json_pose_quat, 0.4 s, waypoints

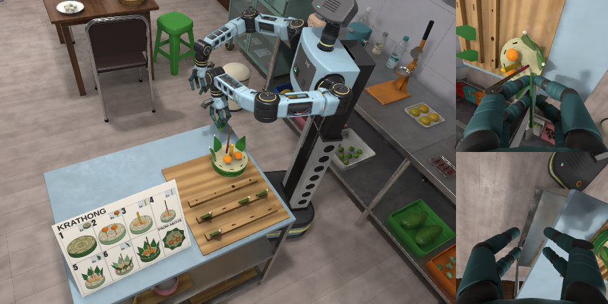R 516 -264 952, 5 17 -98, -59 80 11, 36, tips 19 -26 131, 19 26 131, -19 26 131, -19 -26 131. L 459 34 1002, -15 29 -95, 47 -82 -32, 0, tips 19 8 130, 19 -8 131, -19 -8 131, -19 8 131. Base. Camera 749 1115 2076, -20 -63 -75, -98 18 11
{"right": {"position": [0.516, -0.264, 0.952], "rotation": [0.048, -0.307, 0.948, 0.074], "gripper": 0.036, "thumb": [0.019, -0.026, 0.131], "index": [0.019, 0.026, 0.131], "middle": [-0.019, 0.026, 0.131], "ring": [-0.019, -0.026, 0.131]}, "left": {"position": [0.459, 0.034, 1.002], "rotation": [0.159, -0.954, -0.251, 0.035], "gripper": 0.000, "thumb": [0.019, 0.008, 0.130], "index": [0.019, -0.008, 0.131], "middle": [-0.019, -0.008, 0.131], "ring": [-0.019, 0.008, 0.131]}, "base": [0.000, 0.000, 0.000]}

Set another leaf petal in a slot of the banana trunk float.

{"right": {"position": [0.516, -0.263, 0.952], "middle": [-0.019, 0.025, 0.131], "ring": [-0.019, -0.025, 0.131]}, "left": {"position": [0.414, 0.040, 0.921], "rotation": [0.196, -0.979, 0.006, 0.059], "thumb": [0.018, -0.006, 0.123], "index": [0.019, 0.015, 0.117], "middle": [-0.019, 0.017, 0.116], "ring": [-0.019, -0.015, 0.116]}}
